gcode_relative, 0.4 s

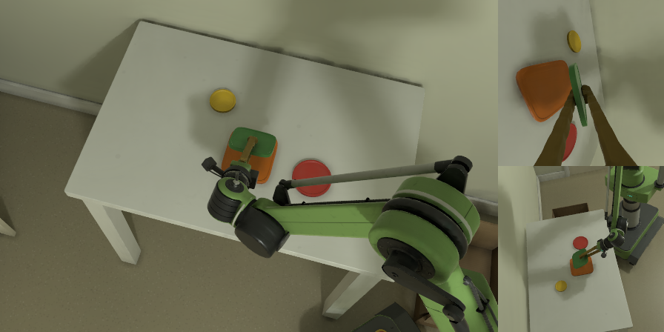R 808 105 106, 59 -60 -53, 37 -38 85, 2. Camera 281 476 1338, 35 -25 -90, -50 -86 4

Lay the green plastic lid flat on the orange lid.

G91 G1 X7.1 Y-4.6 Z-39.1 A0.0 B0.0 C0.0 S0.2
